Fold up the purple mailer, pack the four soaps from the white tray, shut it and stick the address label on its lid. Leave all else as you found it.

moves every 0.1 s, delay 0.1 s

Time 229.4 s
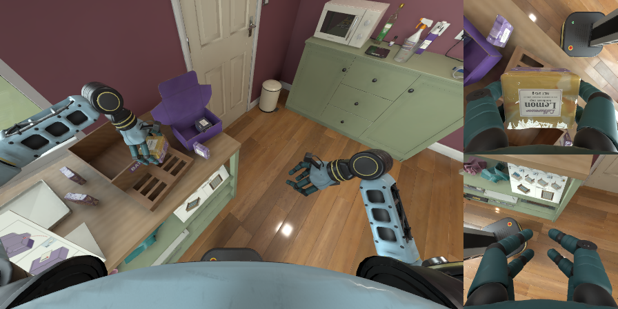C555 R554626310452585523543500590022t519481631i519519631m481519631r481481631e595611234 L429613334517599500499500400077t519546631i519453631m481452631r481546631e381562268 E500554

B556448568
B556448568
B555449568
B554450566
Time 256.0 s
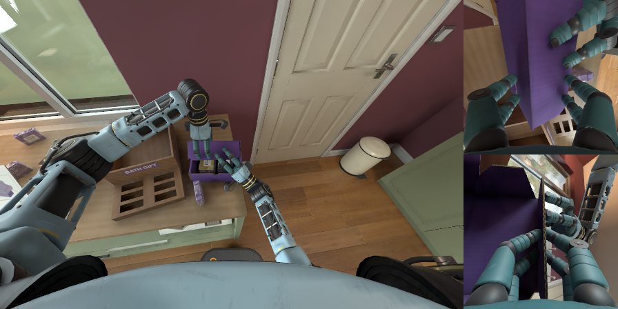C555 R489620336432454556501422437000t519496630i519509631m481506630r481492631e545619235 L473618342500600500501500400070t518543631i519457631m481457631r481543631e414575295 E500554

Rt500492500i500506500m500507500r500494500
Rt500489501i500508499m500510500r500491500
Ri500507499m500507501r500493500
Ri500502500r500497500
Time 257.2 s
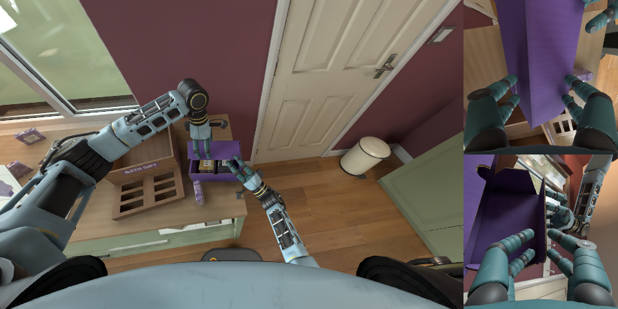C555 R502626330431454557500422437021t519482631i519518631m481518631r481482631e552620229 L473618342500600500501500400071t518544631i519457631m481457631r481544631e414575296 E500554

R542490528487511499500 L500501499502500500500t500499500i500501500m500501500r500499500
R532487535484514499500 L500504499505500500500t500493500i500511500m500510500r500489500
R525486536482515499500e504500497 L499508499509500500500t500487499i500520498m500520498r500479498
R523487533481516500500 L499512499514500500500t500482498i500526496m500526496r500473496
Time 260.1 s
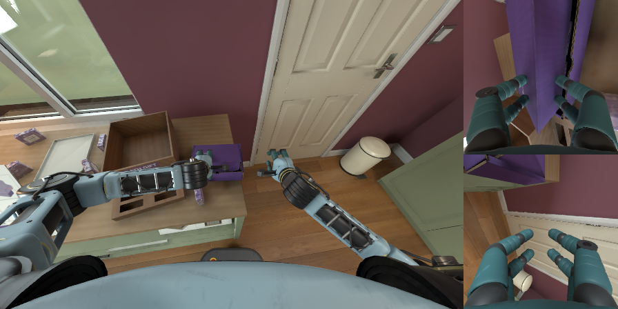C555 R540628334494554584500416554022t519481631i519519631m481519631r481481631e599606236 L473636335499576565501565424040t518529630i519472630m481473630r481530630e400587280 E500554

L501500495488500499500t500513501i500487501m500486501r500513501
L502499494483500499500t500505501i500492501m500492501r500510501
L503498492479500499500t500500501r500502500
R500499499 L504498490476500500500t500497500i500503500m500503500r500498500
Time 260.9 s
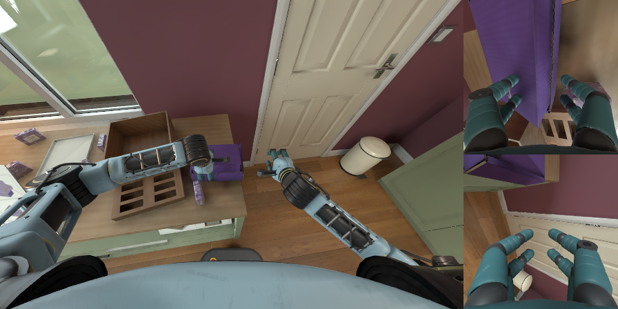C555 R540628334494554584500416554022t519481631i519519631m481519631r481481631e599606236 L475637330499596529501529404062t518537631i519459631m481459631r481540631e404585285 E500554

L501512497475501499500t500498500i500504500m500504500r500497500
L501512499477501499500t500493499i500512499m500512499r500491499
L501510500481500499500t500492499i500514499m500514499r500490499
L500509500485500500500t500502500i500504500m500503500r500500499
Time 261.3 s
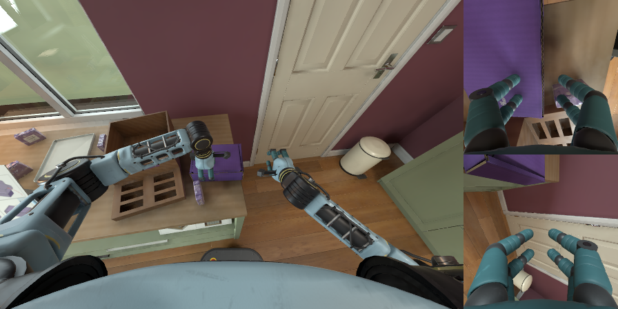C555 R540628334494554584500416554022t519481631i519519631m481519631r481481631e599606236 L475641329500600503501503400052t518532631i519464631m481464631r481533631e408585288 E500554

L500506499490500500500t500505501m500499501r500504501
L500503499i500496501m500497501r500505501
L499494499i500496501m500497501
Rt500502500i500498500m500497500r500502500 L499484499t500498500i500501501m500501501r500497500
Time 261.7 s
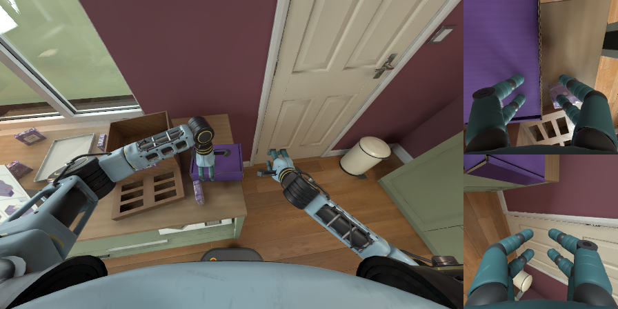C555 R540628334494554584500416554022t519481631i519519631m481519631r481481631e599606236 L475642329500600492501492400052t518535631i519467631m481466631r481535631e412585290 E500554

R502500498498501501500t500505500i500495500m500495500r500505500 L496473499503500500500t500488500i500512500m500512500r500488500
R504499495495503502500m500495500 L491467497508499500500i500512500m500512500
R507498489491505503500t500505500i500495500m500495500r500505500 L484473494514499501500t500488500i500512500m500512500r500488500
R510497486487507504500t500505500i500495500m500495500r500505500 L479484491519499501500t500496499i500506499m500506499r500493499
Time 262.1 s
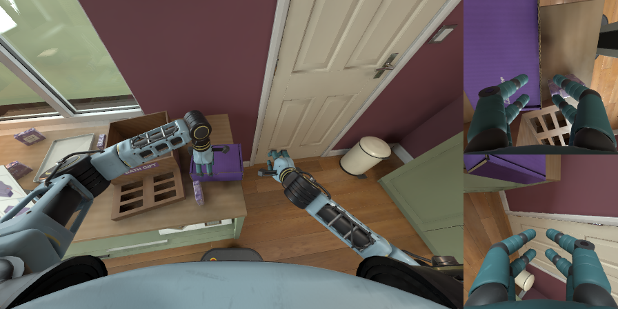C555 R541628333494557582502418557013t519486631i519515631m481514631r481485631e599606236 L474634328500600496501496400034t518525631i519475631m481475631r481525632e410583290 E500554

R512498483484509505500t500505500i500495500m500495500r500505500 L475494490522499502500t500498500i500502500m500502500r500498500
R513498483483510505500t500505500i500495500m500495500r500505500 L474498490524499502500t500496499i500507498m500507498r500494498
R514498482482511506500t500505500i500495500m500495500r500505500 L474499490524498501500t500499500i500501500m500501500r500499500
R515498482481511506500t500505500i500495500m500495500r500505500 L474500489524498501500t500496499i500507498m500507498r500493498
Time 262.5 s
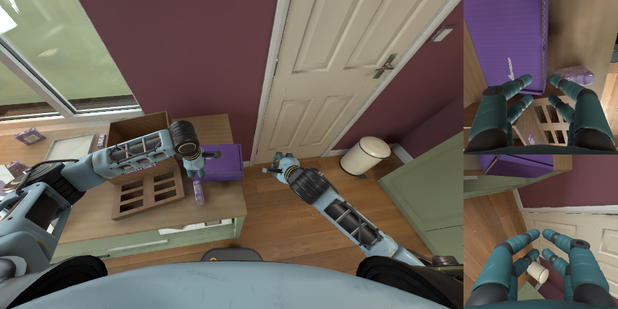C555 R545627328498569572512429569002t519492631i519510631m481509631r481490631e600606237 L466632326498598521502521402023t518520631i519481631m481481631r481519631e399581284 E500554

R515497482482510506500i500495500m500496500r500505500 L474500489524499501500t500500501i500499501m500499501r500501501
R513497483483509505500t500504499i500494498m500494498r500506498 L474500490525499502500
R511498486486508504500t500504498i500493497m500493497r500506497 L474500490525499502500i500497501
R509499489489506503500 L474500490525499502500e476491468
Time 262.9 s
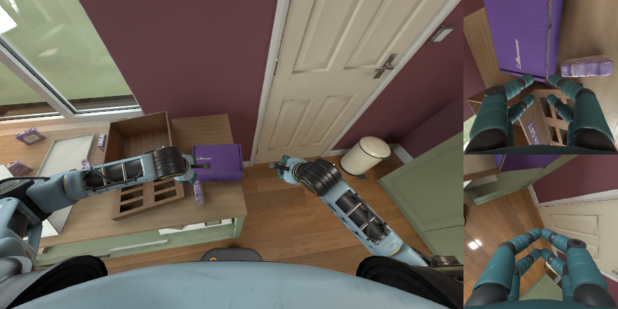C555 R550627322500582557525445580000t519494632i519507632m481506632r481493632e599606238 L457632324497588547503547412021t518519631i519482631m481481631r481519631e389580273 E500554

R505500493493504502500t500504498r500506497 L472501489525499501500
R503500496 L470501489525499501500
Rr500506498 L470500489523499501500
L471499490520499502500
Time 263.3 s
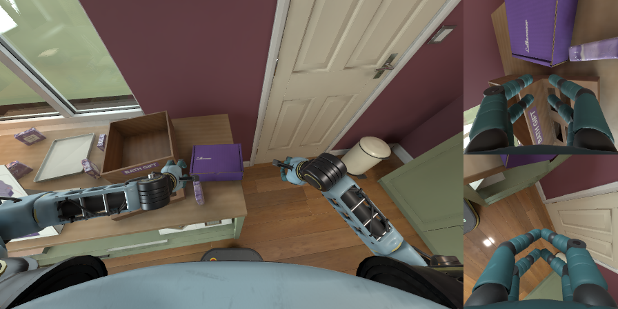C555 R551627320500586550529452583000t519495631i519507631m481506631r481493631e599607239 L448632322495572569504569428023t518519632i519480631m481481631r481519631e381577262 E500554

L473499491518499502500
Ri500495497 L474500491516498502500
Rm500495497r500505497 L465500489516499501500
Rt500503498 L452499485515499501500
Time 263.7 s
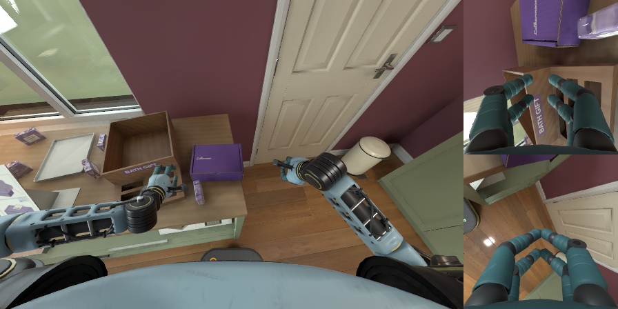C555 R551627320500586550529452583000t519495631i519507631m481506631r481493631e599607239 L439631319493557582504582443023t518519632i519480631m481481631r481520631e376573253 E500554

Ri500495498 L440498482515500501500
Rm500495498r500505498 L434498480514500501500
L434498480513500501500
L437498481512500501500
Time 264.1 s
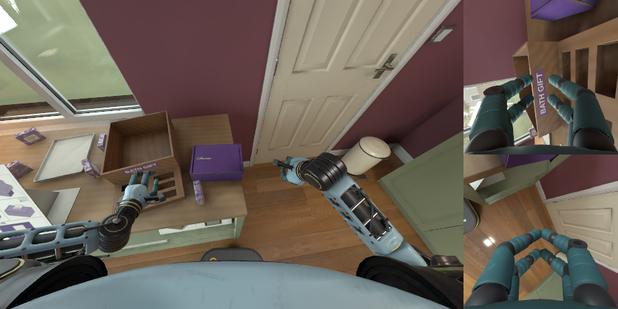C555 R551627320500586550529452583000t519495631i519507631m481506631r481493631e599607239 L420631315492543590504590457023t518519632i519480631m481481631r481520631e372560242 E500554

L447499484511499501500
Rt500502499 L459498488509499501500
Rr500504498 L475499492
L487499496
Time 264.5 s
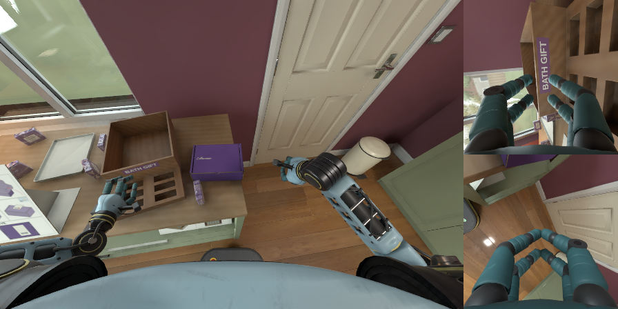C555 R551627320500586550529452583000t519494631i519507631m481506631r481493631e599607239 L403630310491532594503595468023t518519632i519480631m481481631r481520631e371550236 E500554

Ri500496498 L496499498501500500500
Rm500496498
hold
hold
B499501500
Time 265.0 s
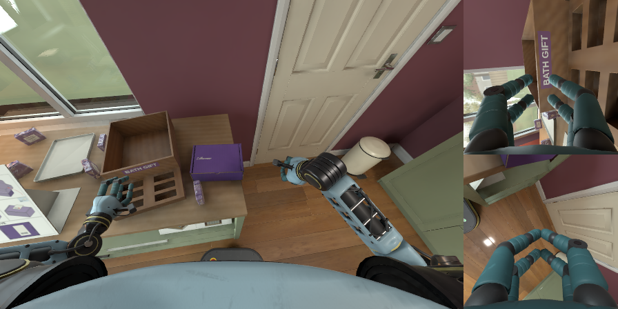C555 R551627320500586550529452583000t519494631i519507631m481506631r481493631e599607239 L401630309491531595503595469023t518520632i519480631m481481631r481520631e371549235 E500554

B494506501
B485513502
Rt500502499 B475522503
B467530504
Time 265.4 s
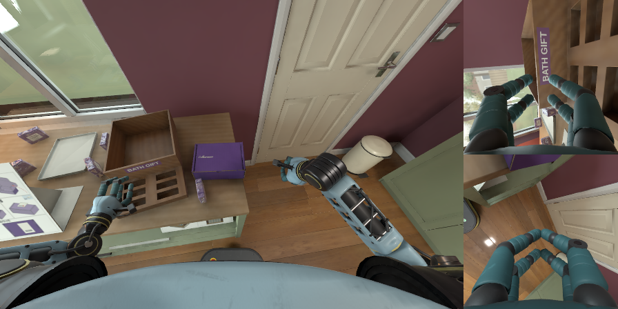C555 R551627319500587550530452583000t519494631i519507631m481506631r481493631e599607239 L401630309491531595503595469023t518519632i519480631m481481631r481520631e371549234 E500554

B460537505
B455541506
B452543506
Rr500503498 L500500500 B451544506
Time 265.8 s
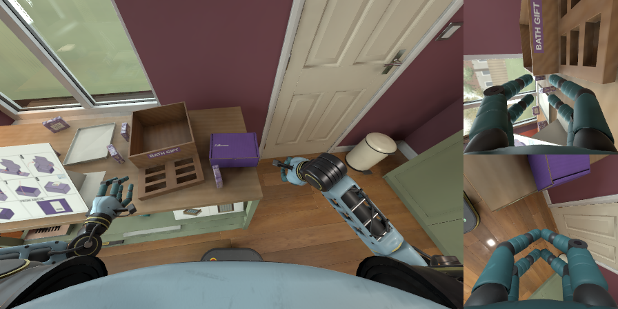C555 R551627320500586550529452583000t519494631i519507631m481506631r481493631e601607241 L401630309491531595503595469023t518519632i519480631m481481631r481520631e373549238 E500554

Ri500497498 B452544506
B455541506
Rm500497498 B460537505
B466531504
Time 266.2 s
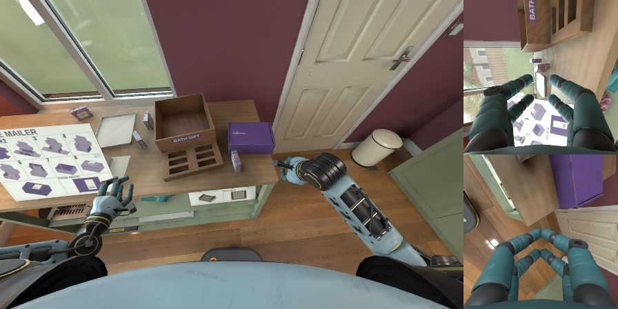C555 R552627321500586550529452583000t519494630i519507630m481506631r481493630e599607240 L401630310491531595503595469023t518520632i519480631m481481631r481520631e371549236 E500554

B474524503
B483515503
R503501502 B492507501
B498503500
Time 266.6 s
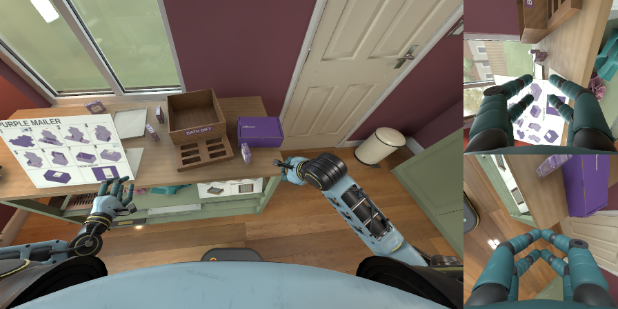C555 R552627321501586551529451582000t519494630i519507630m481506630r481493630e600607241 L402630310491531595503595470023t518520632i519480631m481481631r481520631e372549236 E500554

B500506500
B499512500
B498518500
B497523500
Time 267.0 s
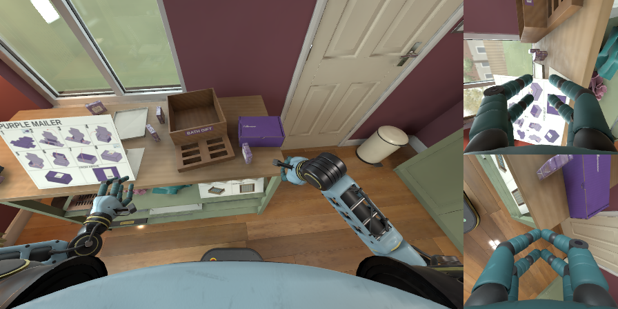C555 R551627320500587550530452583000t519494630i519507630m481506630r481493630e598607239 L400630309491531595503595469023t518519632i519480631m481481631r481520631e370549234 E500554

B496528500
B496533500
B496537500
B495541500
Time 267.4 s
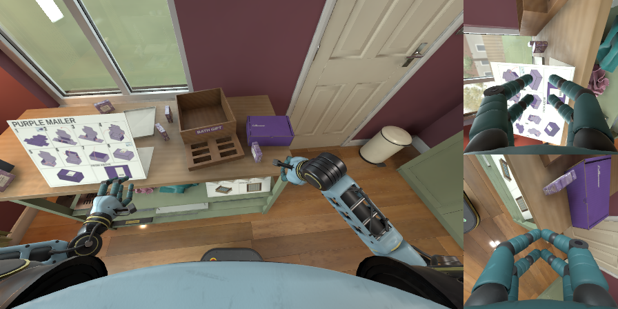C555 R551627321500586550529452583000t519494630i519507630m481506630r481493630e600607240 L401630310491531595503595469023t518519632i519480631m481481631r481520631e372549235 E500554

B494545500
B494550500
B494554500
B494557500
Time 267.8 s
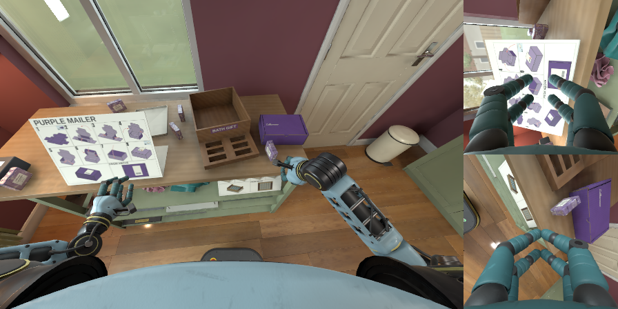C555 R551627320500586550529452583000t519494630i519507630m481506630r481493630e601607240 L401630309491531595503595469023t518519632i519480631m481481631r481520631e373549235 E500554

B493559501
B492562501
B492565500
B492567500
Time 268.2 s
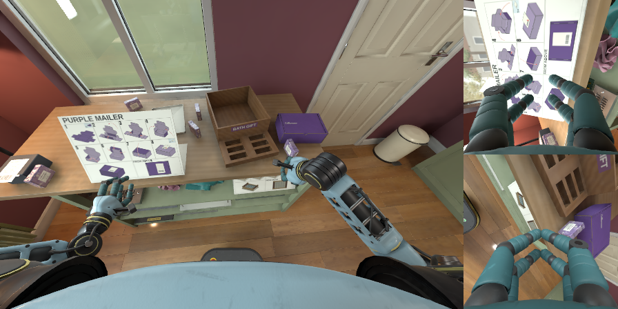C555 R551627320500586550529452583000t519494630i519507630m481506630r481493630e602607240 L401630309491531595503595469023t518519632i519480631m481481631r481520631e374549235 E500554

B492568500
B492569500
B492569500
B492570500
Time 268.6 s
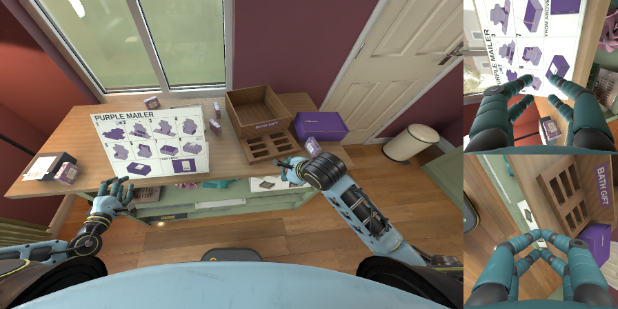C555 R551627320500586550529452583000t519494630i519507630m481506630r481493630e602607240 L401630310491531595503595469023t518519632i519480631m481481631r481520631e375549235 E500554

B492570500
B492569500
B492568501
B492567500
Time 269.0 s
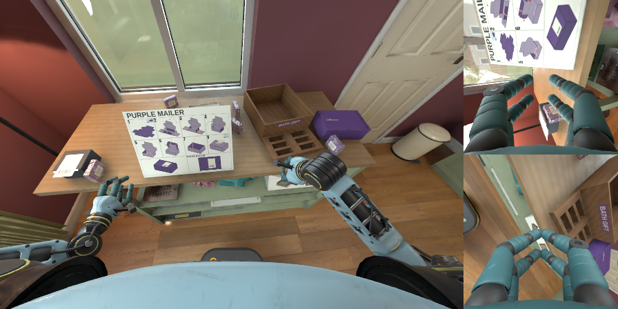C555 R552627320500586550529452583000t519494630i519507630m481506630r481493630e603607240 L401630310491531595503595469023t518520632i519480631m481481631r481520631e375549235 E500554

B492565500
B492563500
B493560500
B493557500
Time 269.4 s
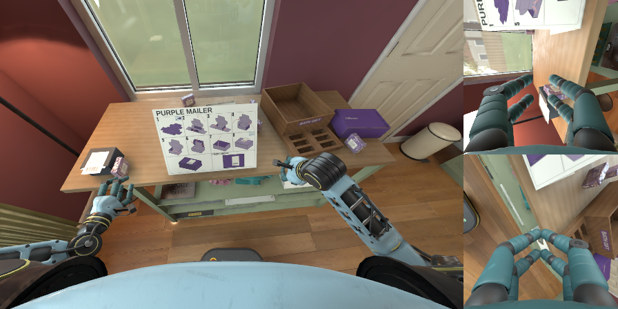C555 R552627320500586550529452583000t519494630i519507630m481506630r481493630e602607240 L401630310491531595503595469023t518519632i519480631m481481631r481520631e374549235 E500554

B494554500
B494551500
B495547500
B495543501
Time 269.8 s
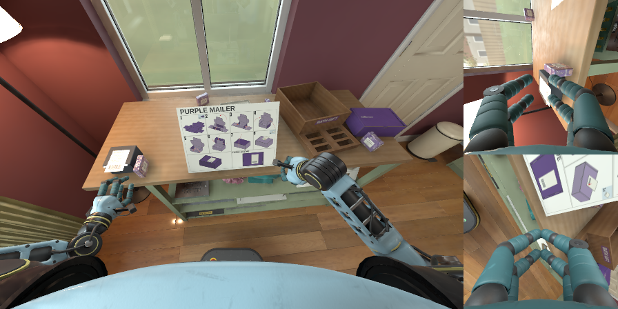C555 R552627320500586550529452583000t519494630i519507630m481506630r481493630e602607240 L401630310491531595503595469023t518519632i519480631m481481631r481520631e374549235 E500554

B495539501
B496534500
B497529500
B497524500
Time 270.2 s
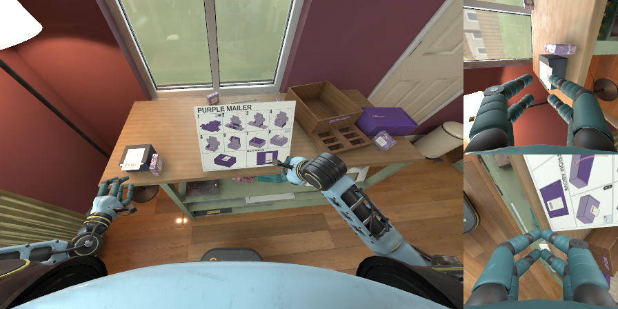C555 R552627321501586550529452583000t519494630i519507630m481506630r481493630e601607240 L401630310491531595503595469023t518520632i519480631m481481631r481520631e373549235 E500554

B497519500
B498513500
B499508500
R502500499
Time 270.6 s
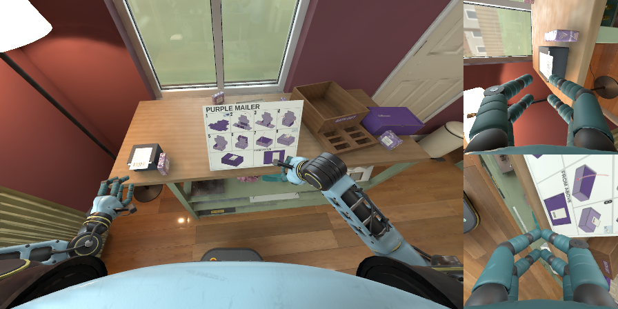C555 R552627320501586550529452583000t519494630i519507630m481506630r481493630e600607240 L401630310491531595503595469023t518519632i519480631m481481631r481520631e372549235 E500554

hold
hold
hold
hold
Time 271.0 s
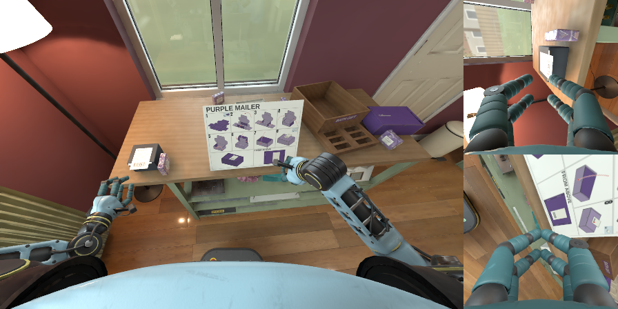C555 R551627320500586550529452583000t519494630i519507630m481506630r481493630e599607239 L401630309491531595503595469023t518520632i519480631m481481631r481520631e371549235 E500554

L500500500
L499505509497500500500
L499511520494500500500
L497520536490500499500
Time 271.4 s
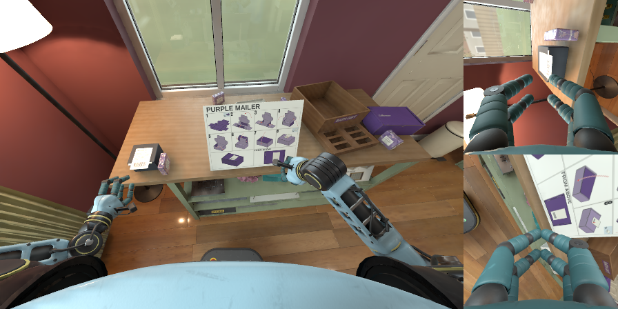C555 R551627320500586550529452583000t519494630i519507630m481506630r481493630e599607240 L401631311491532594503595468023t518520632i519480631m481481631r481520631e371549235 E500554

L496526547487500499500
L495529551486500498500
L495527549487500498500
L497522539491500499500
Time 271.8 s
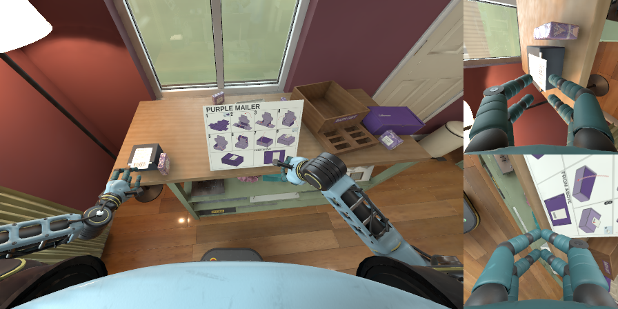C555 R551627320500586550529452583000t519494630i519507630m481506630r481493630e599607239 L399640325492544589504590456023t518520632i519480631m481481631r481520631e371556239 E500554

L499516529
L500509516
L500504507
hold
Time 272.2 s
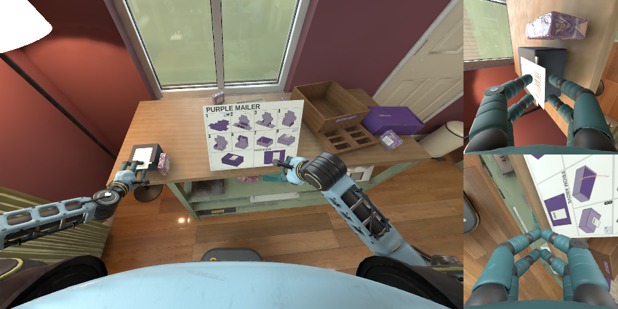C555 R551627320500586550529452583000t519494630i519507630m481506630r481493630e599607239 L399645334492550586504587451023t518520632i519480631m481481631r481520631e372563244 E500554

Lt500494500i500505500m500506500r500494500
hold
Lt500493500i500505500m500506500r500494500
Lt500493500i500505500m500506500r500494500
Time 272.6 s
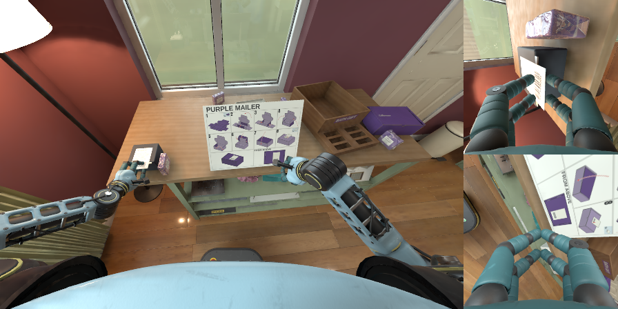C555 R551627320500586550529452583000t519494630i519507630m481506630r481493630e599607239 L398646335492550586504587450014t518515632i519484631m481485631r481515631e372563244 E500554

Lt500494500i500505500m500506500r500494500
Lt500493500i500505500m500506500r500494500
Li500505500m500506500r500494500
Li500505500m500505500r500495500
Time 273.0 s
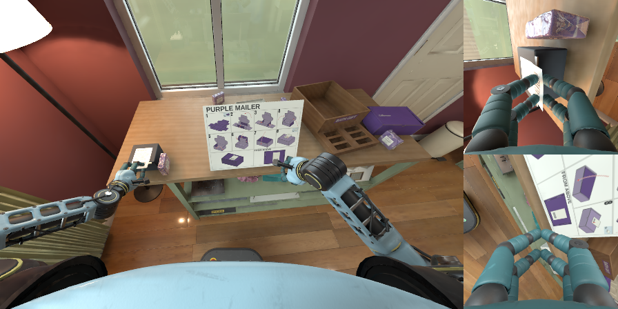C555 R551627320500586550529452583000t519494630i519507630m481506630r481493630e599607239 L399646335492550586504587450001t518507632i519489631m481491632r481509631e372563244 E500554

Lt500497499i500502499m500503499r500498499
Lt500492496i500510496m500511495r500490495
Lt500487493i500518491m500519490r500482490
Lt500484491i500522488m500524486r500478487
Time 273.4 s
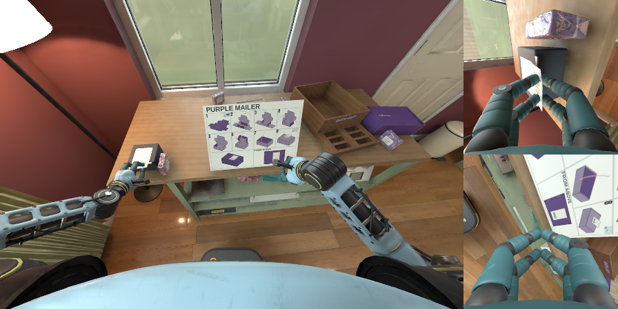C555 R551627320500586550529452583000t519494630i519507630m481506630r481493630e599607239 L398646335492550586504587450000t518506632i519490631m481492632r481507632e372563245 E500554

L501499498
L501496493m500523487
L502490487m500522487
L502480481r500481489
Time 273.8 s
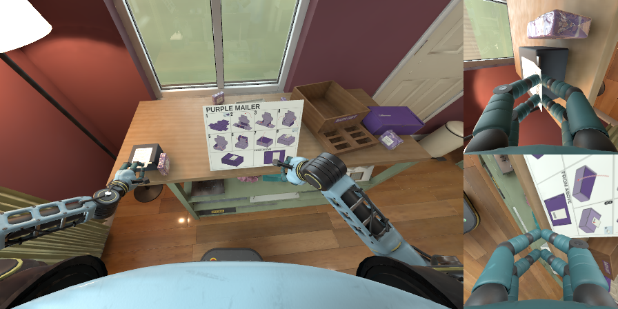C555 R551627320500586550529452583000t519494630i519507630m481506630r481493630e599607239 L399645335492549587504587451000t518504630i519492631m481493631r481505630e372563244 E500554

L502470477t500487493i500521488m500523486
L502459480t500488494
L502451486
L501444498
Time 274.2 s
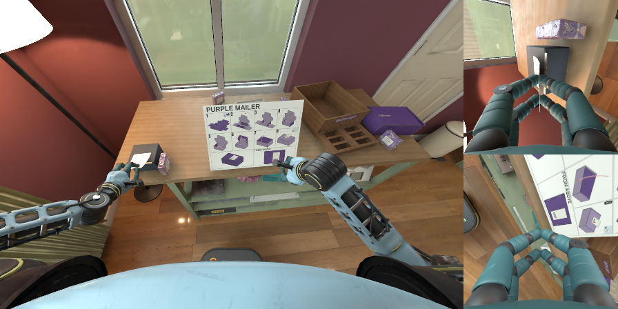C555 R551627320500586550529452583000t519494630i519507630m481506630r481493630e599607240 L399635329492550586504587450000t518503630i519492631m481493631r481504630e371555240 E500554

L500440510
L499439522
L500440531
L505441535501501500500
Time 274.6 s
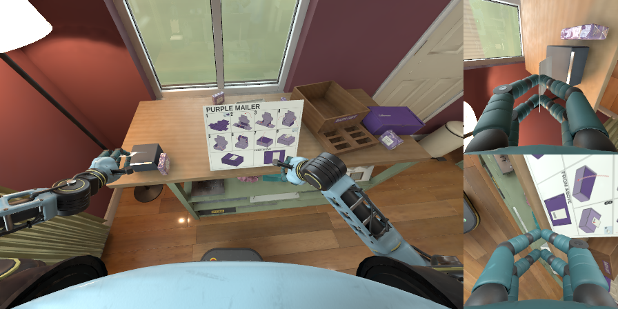C555 R551627320500586550529452583000t519494630i519507630m481506630r481493630e599607240 L399617332492550586504586450000t518503630i519492631m481493631r481504630e371543233 E500554

L514442535
L526445530501502499500
L537448524501503499500
L547453517501503500500
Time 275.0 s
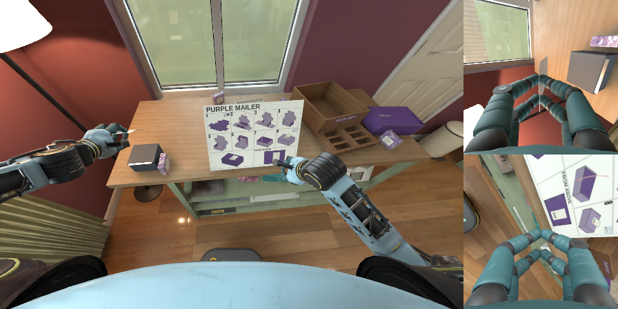C555 R551627320500586550529452583000t519494630i519507630m481506630r481493630e599607239 L403598343493550586504587450000t518503630i519492631m481493631r481504630e372541234 E500554

L553458512501503500500r500483490
L557461508502503500500
L559463507502504500500
L560463506502504500500e512551551
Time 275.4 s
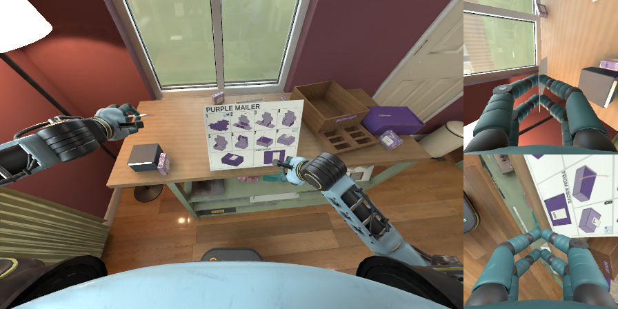C555 R551627320500586550529452583000t519494630i519507630m481506630r481493630e599607239 L420585348496549587503587451000t518503630i519492631m481493631r481504630e371550242 E500554

L560464506501504500500
L558465505501503500500
L554467505501503500500
L544473504502503500500t500489494i500522487m500523486r500483491
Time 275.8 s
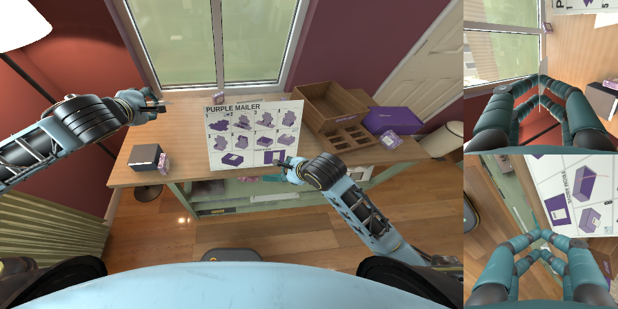C555 R551627320500586550529452583000t519494630i519507630m481506630r481493630e599607239 L437575350499548588501588452000t518503630i519492631m481493631r481504630e376566259 E500554

L533480502
L519488500
hold
hold
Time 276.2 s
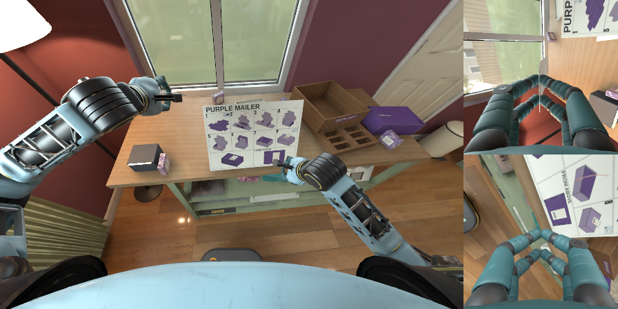C555 R551627320500586550529452583000t519494630i519507630m481506630r481493630e598607239 L449567351501547588500588453000t518503630i519492631m481493631r481504630e384571273 E500554

hold
L500500499
hold
hold
hold
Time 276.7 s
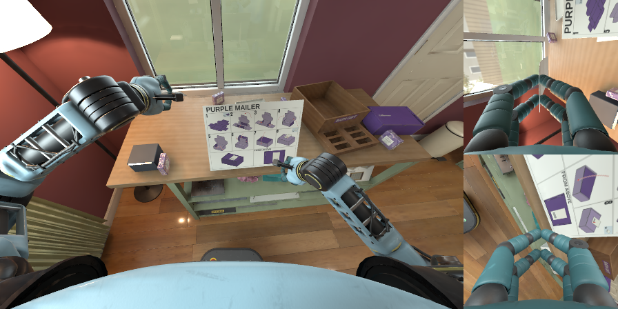C555 R551627320500586550529452583000t519494630i519507630m481506630r481493630e599607239 L449567351501547588500588453000t518503630i519492631m481493631r481504630e385572273 E500554

L500500498
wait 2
B500499500
B501496500
B503491500
B505485500
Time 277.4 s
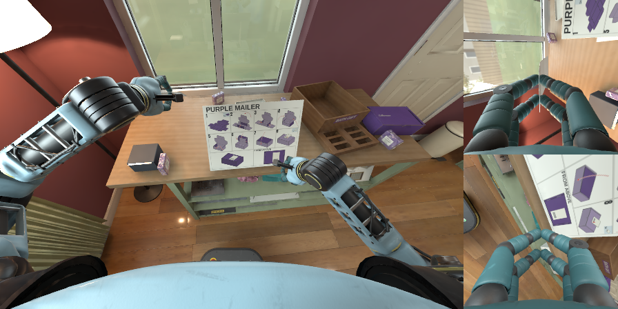C555 R551627320500586550529452583000t519494630i519507630m481506630r481493630e599607239 L449567351501547588500588453000t518503630i519492631m481493631r481504630e386572273 E500554

B506480500
B507475500
Lt500490495i500523486m500524485r500484491 B508470500
B510465499
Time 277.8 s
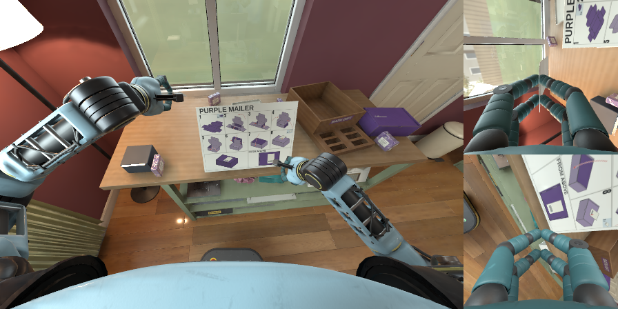C555 R552627320500586550529452583000t519494630i519507630m481506630r481493630e599607239 L450567351501547588500588453000t518503630i519492631m481493631r481504630e386572273 E500554

B511461499
B512457500
B513453500
B515449499
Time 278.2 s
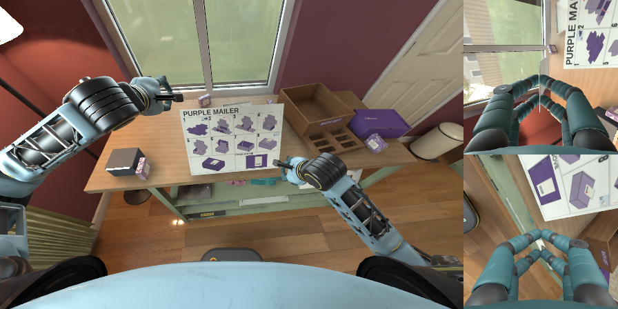C555 R552627320500586550529452583000t519494630i519507630m481506630r481493630e599607239 L450567351501547588500588453000t518503630i519492630m481494631r481504630e386572273 E500554

B516446499
B517443500
B517439500
B518436499
